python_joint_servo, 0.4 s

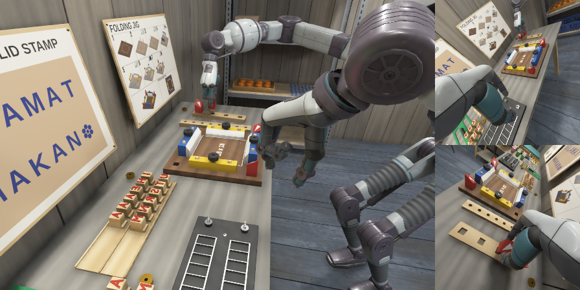R joints 146 64 -113 93 116 -64 -43, 746 -387 86, -7 -17 -98, 42 89 -18, 14, tips 21 32 152, 24 79 154, 9 54 83. L joints 144 70 -95 102 117 -68 -30, 710 339 213, 0 0 -100, -49 87 0, 26, tips 22 -26 153, 22 -90 155, 9 -54 93. Torso joints 286. Camera 893 695 479, -14 -86 -50, -99 15 1
right.servo_j([2.552, 1.124, -1.978, 1.631, 2.023, -1.122, -0.751])
right.gripper.move(0.014)
right.move_thumb(0.021, 0.032, 0.152)
right.move_index(0.024, 0.079, 0.154)
right.move_middle(0.009, 0.054, 0.083)
left.servo_j([2.514, 1.227, -1.663, 1.776, 2.034, -1.182, -0.532])
left.gripper.move(0.026)
left.move_thumb(0.022, -0.026, 0.153)
left.move_index(0.022, -0.090, 0.155)
left.move_middle(0.009, -0.054, 0.093)
torso.move(0.286)

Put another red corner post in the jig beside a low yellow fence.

right.servo_j([2.605, 1.025, -1.960, 1.599, 2.059, -1.161, -0.681])
right.gripper.move(0.000)
right.move_thumb(0.024, 0.054, 0.147)
right.move_index(0.027, 0.059, 0.148)
right.move_middle(0.009, 0.055, 0.079)
left.servo_j([2.511, 1.226, -1.665, 1.775, 2.034, -1.180, -0.534])
left.move_middle(0.009, -0.054, 0.092)
torso.move(0.287)
